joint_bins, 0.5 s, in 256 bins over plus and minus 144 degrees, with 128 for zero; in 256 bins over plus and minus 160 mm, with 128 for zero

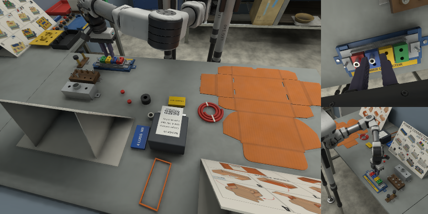R joints 8 103 84 116 76 89 57, 403 -400 86, 0 0 -100, -3 -100 0, 21. Torso joints 562. Base. Camera 996 -6 524, -57 -16 -81, -18 98 -7

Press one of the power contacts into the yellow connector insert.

136 127 131 108 130 130 141 48 128 128 128 128
